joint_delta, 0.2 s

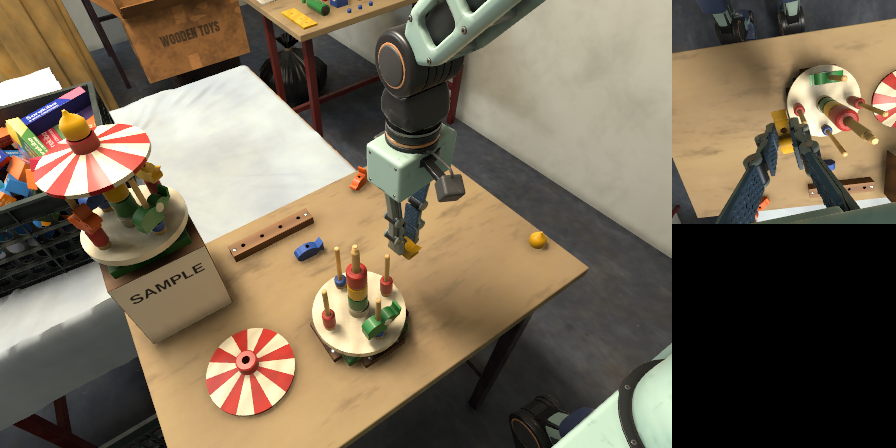R joints -33 16 -27 124 11 42 -9, 408 61 172, 0 0 -100, -13 99 0, 17. Torso joints 356. Base. Camera 105 330 656, 59 -31 -75, -53 -85 -7

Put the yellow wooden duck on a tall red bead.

R460493491474492532610490
